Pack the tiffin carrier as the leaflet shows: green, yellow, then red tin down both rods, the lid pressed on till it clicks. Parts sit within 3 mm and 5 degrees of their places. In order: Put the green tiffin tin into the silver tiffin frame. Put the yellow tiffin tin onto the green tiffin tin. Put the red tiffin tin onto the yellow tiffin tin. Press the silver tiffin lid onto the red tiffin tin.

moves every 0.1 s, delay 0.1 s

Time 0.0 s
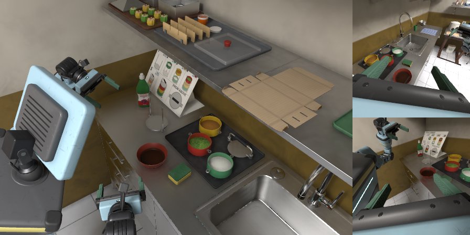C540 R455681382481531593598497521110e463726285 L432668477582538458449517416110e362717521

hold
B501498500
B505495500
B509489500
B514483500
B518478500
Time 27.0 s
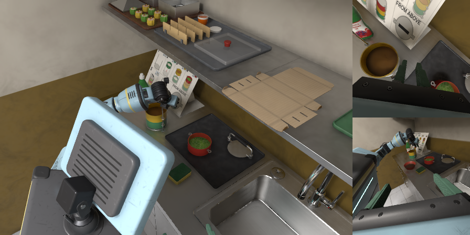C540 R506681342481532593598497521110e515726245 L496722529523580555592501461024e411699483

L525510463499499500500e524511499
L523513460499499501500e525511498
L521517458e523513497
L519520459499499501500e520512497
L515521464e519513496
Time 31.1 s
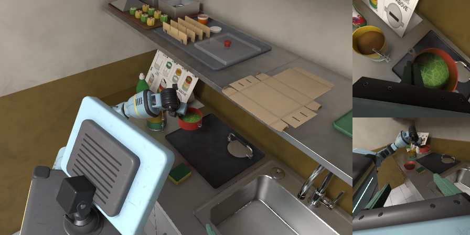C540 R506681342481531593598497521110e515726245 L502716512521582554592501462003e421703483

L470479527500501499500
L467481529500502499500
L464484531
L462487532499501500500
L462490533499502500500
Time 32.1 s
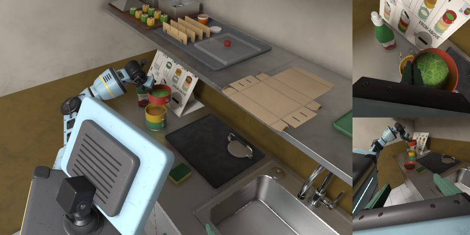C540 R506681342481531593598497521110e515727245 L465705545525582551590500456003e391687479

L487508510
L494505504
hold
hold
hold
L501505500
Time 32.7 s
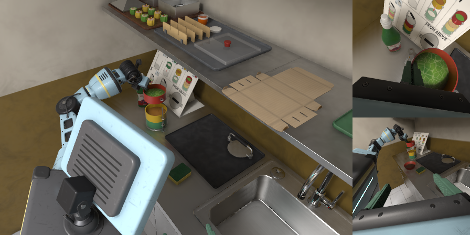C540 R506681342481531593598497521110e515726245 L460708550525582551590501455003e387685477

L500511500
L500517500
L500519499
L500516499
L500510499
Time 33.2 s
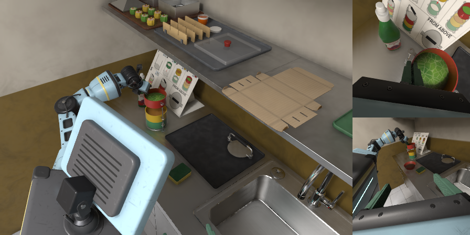C540 R506681342481531593598497521110e515726245 L460716550525582552590501456003e385685476

L500507499
L500506500
L500505500
L500505500
L500509500
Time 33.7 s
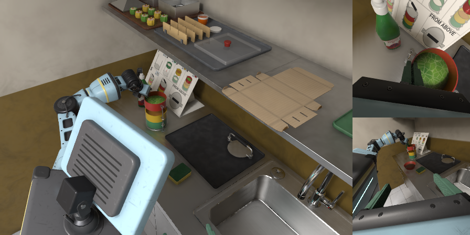C540 R506681342481531593598497521110e515726245 L460720550525582551589501455003e384684476

L500512500
L500513499
L500511499
L500509499
L500507499
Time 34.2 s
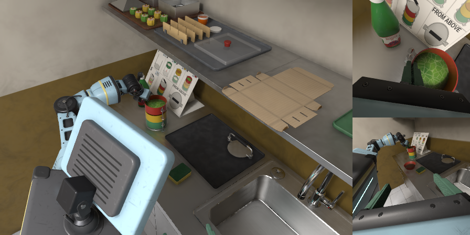C540 R506681342481531593598497521110e515726245 L460727550525582551589501455003e384684476

L500503500
hold
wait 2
L500501500499500500521
hold
hold
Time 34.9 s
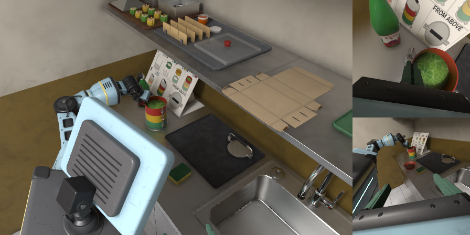C540 R506681342481531593598497521110e515726245 L460728550525582551589500455009e384684476

hold
L500496499
L500489499e499503500
L503481498501502501500
L508477496502504502500
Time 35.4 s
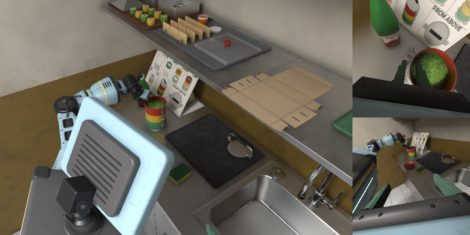C540 R506681342481531593598497521110e515726245 L460726549525582551589500455024e384685476

L514478493503506503500
L520483489504509504500
L526489486504511505520
L532493483505513505500
L536497482506515506500
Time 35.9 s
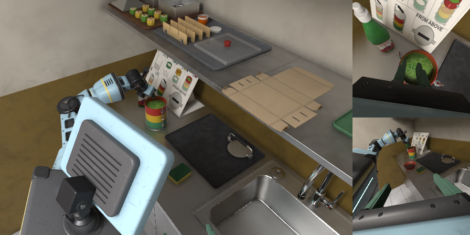C540 R506681342481531593598497521110e515726245 L469716545527581552582508444031e388686478

L537500480507516506500
L538502479507516506500
L538503480507516507500
L538505480506516507500
L537506480506516506500
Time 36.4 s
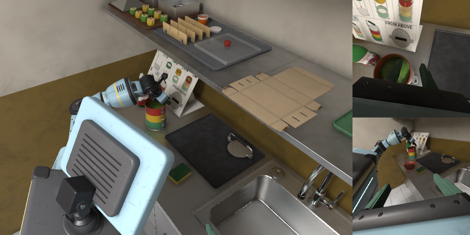C540 R506681342481531593598497521110e515726245 L489716534533578553560525424044e399692481

L538506479506516506500
L538507479507516507500
L538507479507517506500
L537507480506516506500
L538508480506516506500e531509499
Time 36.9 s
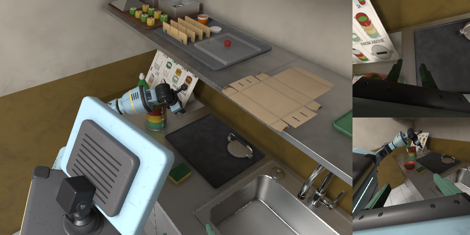C540 R506681342481532593598497521110e515726245 L509720523540577550531540414044e415700483

L538509479507516506500e530509497
L537508479507516506500e530509496
L537509479507516507500
L538510479507516507500
L538508479506516506500
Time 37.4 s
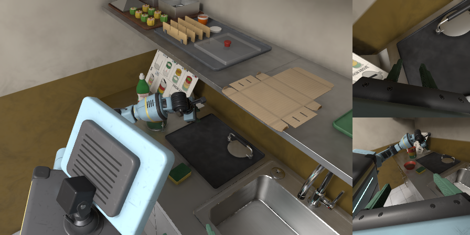C540 R506681342481532593598497521110e515727245 L530725511545576547499553415044e432705481

L537510479506516506500
L537510479507516506500
L537510479507516506500
L537510479506516506500
L537510479506516506500
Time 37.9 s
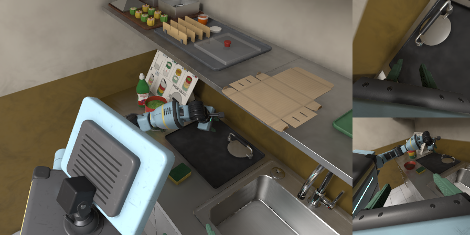C540 R506681342481532593598497521110e515726245 L550730500549577541467560427044e449708475

L537511479507516506500
L534510480507515506500
L531509482506514505500
L526507485504512504500
L518505489503508503500
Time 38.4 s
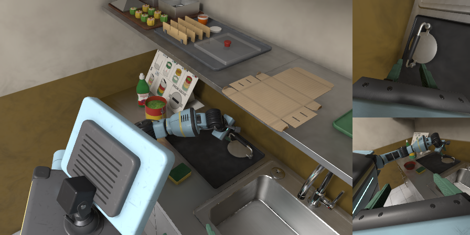C540 R506681342481532593598497521110e515726245 L569736489551578536442562448044e466708466

L510503494502504502500
hold
L501500500
hold
hold
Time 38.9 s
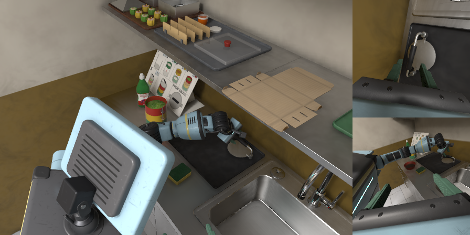C540 R506681342481531593598497521110e515726245 L575738486551579534436561454044e471708461

L503504502
L506509504
L509516506500501500500
L511519508
L511517508
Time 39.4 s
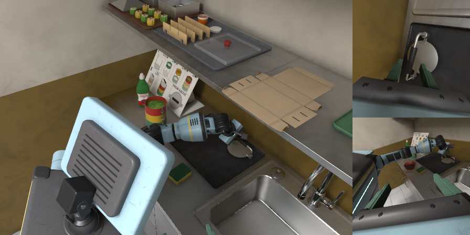C540 R506681342481531593598497521110e515727245 L578743488551579533435561455044e473708459

L510513506
L508510504
L506508503
L503504503
hold
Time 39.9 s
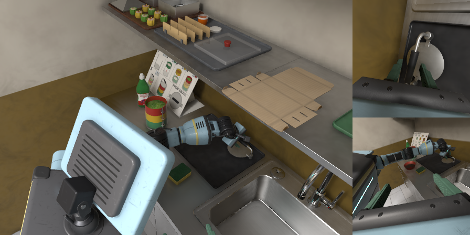C540 R506681342481531593598497521110e515726245 L582749491551579533435561455044e479709453

hold
L500500500500500500460
L500500500500500500460
L500500500500500500463
hold
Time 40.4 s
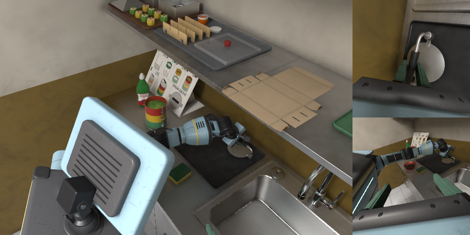C540 R506681342481531593598497521110e515727245 L582749491552579533435561455018e479708453

hold
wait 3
L499493500
L498485501
L496477502
L492474503
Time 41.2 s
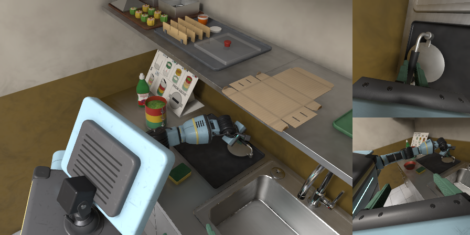C540 R506681342481531593598497521110e515727245 L582746491551579533435561455017e479707453

L488471505
L484470507
L480472509
L476474511500501500500
L472476513
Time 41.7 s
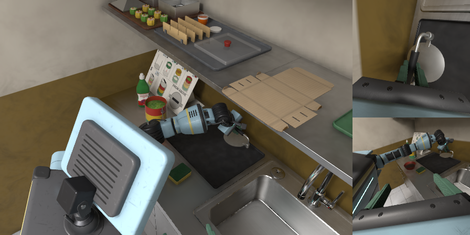C540 R506681342481531593598497521110e515727245 L575731494552579534435561455017e472703461

L468476515500501500500
L464477517
L461478519500501500500
L458480520
L456481521499501500500
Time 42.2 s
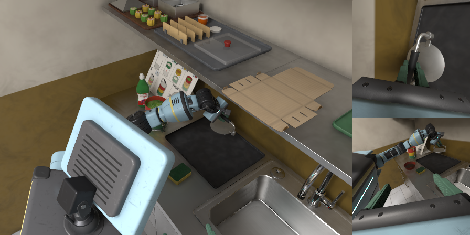C540 R506681342481531593598497521110e515727245 L557718503552579533435562456017e456700473

L455484521
L454485522500501500500
L454486522500502500500
L454487522
L454490522500501500500
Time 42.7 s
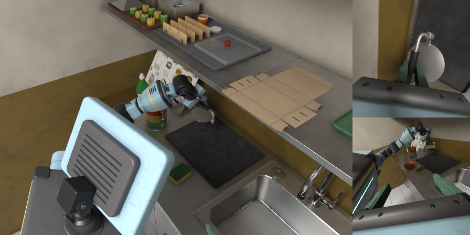C540 R506681342481531593598497521110e515727245 L533709514553578532434562457017e435698481

L454491522500501500500
L453491522
L453492522500501500500
L453494522
L453495523500501500500
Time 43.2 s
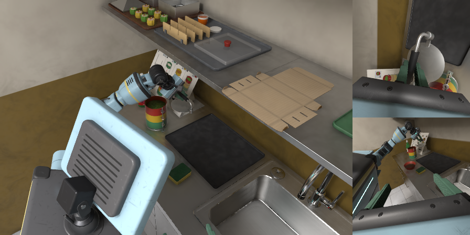C540 R506681342481531593598497521110e515727245 L507704526554578531433562459017e414695483

L453496523
L453498522500501500500
L457500520
L463502517500501500500
L474505512
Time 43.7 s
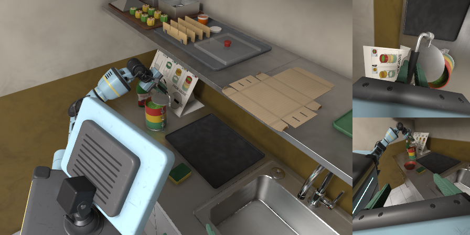C540 R506681342481531593598497521110e515727245 L482702538555578530433562460017e396691480

L484507508
L493505504
hold
hold
hold
L500504500
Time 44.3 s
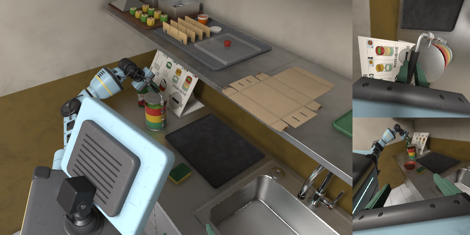C540 R506681342481531593598497521110e515727245 L474705542555578529432562460017e390690479

L500508500499501500500
L500508500
L500507500
L500506500
L499506500
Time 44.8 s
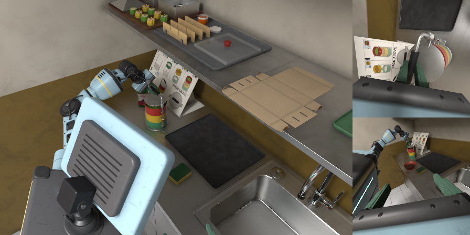C540 R506681342481531593598497521110e515727245 L474708542555579528432562460017e389690478

L499506499
L500507499
L500507500
L500507500
L500504500
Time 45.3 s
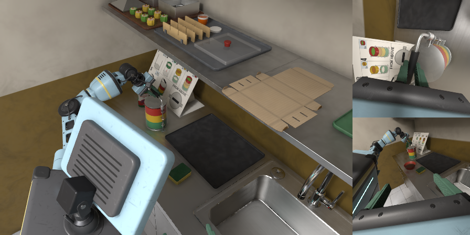C540 R506681342481531593598497521110e515727245 L474712542555579528432562460017e388689478

hold
hold
L500505500
L500508500
L500511500
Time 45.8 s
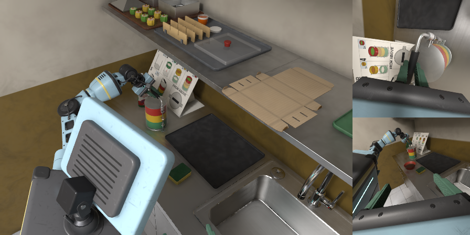C540 R506681342481531593598497521110e515727245 L474712542555578529432562461017e387689478

L500513500
L500514500
L500515500
L500516500
hold
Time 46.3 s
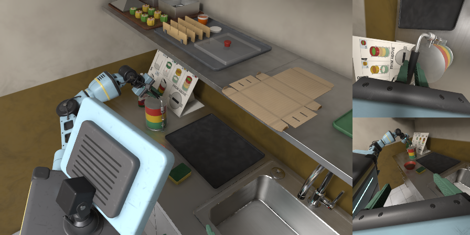C540 R506681342481531593598497521110e515727245 L474713542557577530434564461017e386689477

L500513500
L499510500
L499506500
L499503500
L499500500e504504502
L499498500
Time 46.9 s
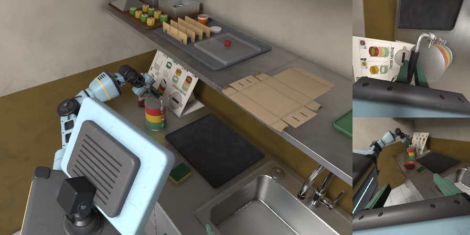C540 R506681342481531593598497521110e515727245 L474713542556578529433563461017e387689477

L499496500
L499495500
hold
hold
hold
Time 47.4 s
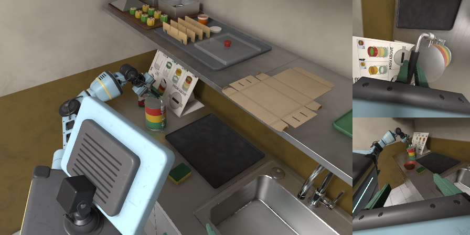C540 R506681342481532593598497521110e515726245 L474713543555579528432561460017e388690478

L499497499
L499499499501500500533
L499500499
L499500499500500500500
hold
hold
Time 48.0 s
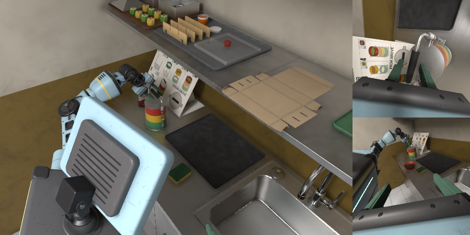C540 R506681342481531593598497521110e514726245 L474712542555579528432562461048e388690478

hold
L499500500
L496495498
L492489496
L486482492
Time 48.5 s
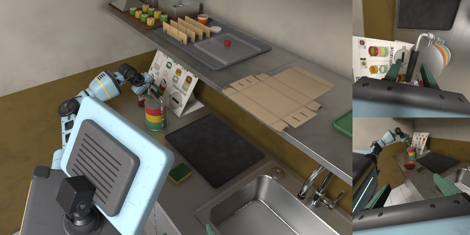C540 R506681342481531593598497521110e514726245 L473711542555579528432562460050e387690478

L481476490
L478474489
L477473488
L478474488
L478476489e489499494
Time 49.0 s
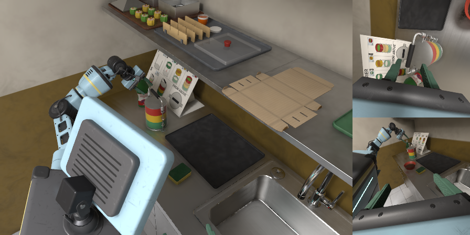C540 R506681342481531593598497521110e515726245 L462698536555579528432562460050e380687475

L483481491e493501496
L488487494
L494494497
hold
hold
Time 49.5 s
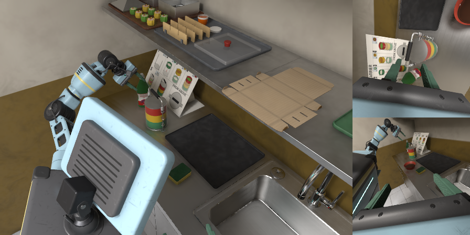C540 R506681342481531593598497521110e515726245 L455690533555579528432562460050e376687472

hold
hold
hold
hold
hold
